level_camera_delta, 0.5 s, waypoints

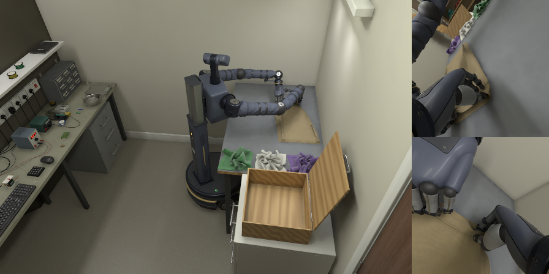R 628 1498 2034, 0 100 -3, 22 3 98, 1, tips 15 30 124, 21 46 124, 5 46 124, -13 47 122, -28 49 109. L 496 1497 2058, 14 98 -10, 20 7 98, 2, tips 15 -43 125, 21 -68 126, 3 -52 127, -13 -51 122, -27 -51 109. Base. Camera 1517, -4 67 74, 100 7 0

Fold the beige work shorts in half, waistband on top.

R501489500500500500499t505539482i496480489m500490496r500500499l500501500 L501489502501500500498t505461477i499521493m502515492r500499500l500496500 B500500500
